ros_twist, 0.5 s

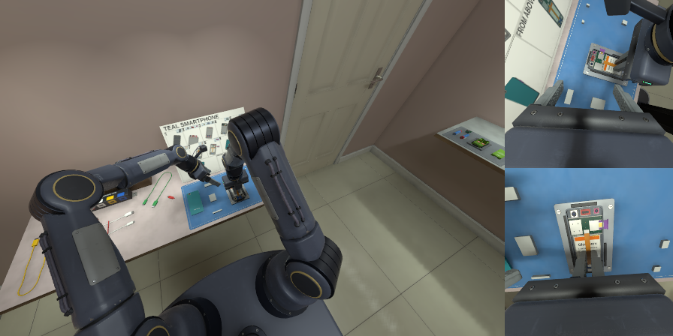R 486 -143 26, 0 0 -100, 1 -100 0, 8. L 562 -53 92, -2 -50 -86, -97 -19 13, 96. Base. Head -24 50. Camera 45 -31 736, 59 -26 -77, -40 -92 0

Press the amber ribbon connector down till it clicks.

right_twist: {linear: {x: 0.000, y: 0.000, z: 0.000}, angular: {x: 0.00, y: 0.00, z: 0.00}}
right_gripper: {position: 0.008}
left_twist: {linear: {x: 0.057, y: -0.126, z: -0.072}, angular: {x: -0.15, y: -0.19, z: -0.31}}
left_gripper: {position: 0.096}
cmd_vel: {linear: {x: 0.000, y: 0.000}, angular: {z: 0.000}}
head: {pan: 0.00, tilt: 0.00}
